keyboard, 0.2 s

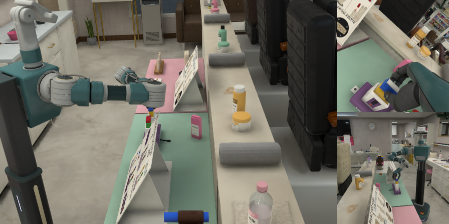R -136 840 1713, 3 100 6, 99 -4 15, 15, tips 21 36 123, 23 68 125, 5 65 123, -10 40 66, -21 39 59. Base. Camera 1812, -2 45 89, 100 5 0

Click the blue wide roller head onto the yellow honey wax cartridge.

> a1 f6 x15
